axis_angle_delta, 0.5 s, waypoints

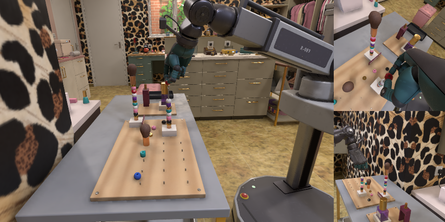R 670 0 174, 25 26 -93, 6 -97 -25, 0, tips 18 34 104, 19 61 105, 7 33 70, -8 29 64, -17 31 56. Base. Camera 808 599 316, -20 -91 -35, -98 22 -2

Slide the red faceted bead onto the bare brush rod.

position: 0.0 0.0 -1.1; thumb: -0.1 0.4 -0.4; index: 0.1 -0.6 -0.3; middle: 0.0 0.0 0.1; ring: 0.0 0.0 -0.1; little: 0.1 0.0 0.1
